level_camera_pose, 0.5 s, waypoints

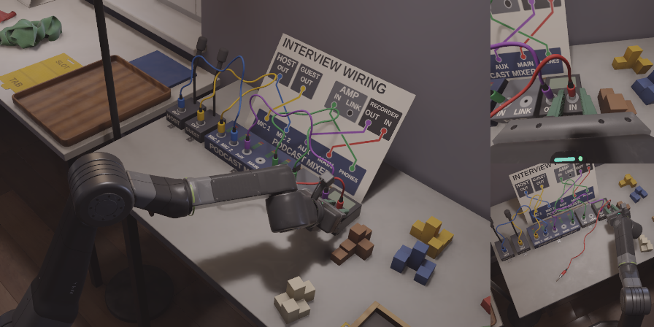R 249 913 921, 61 52 60, 70 0 -71, 28. Base. Camera 974, 2 65 76, 100 -4 0
R562728480561552560570500429028 B500500500

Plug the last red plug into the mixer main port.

R555721475561551560570500429028
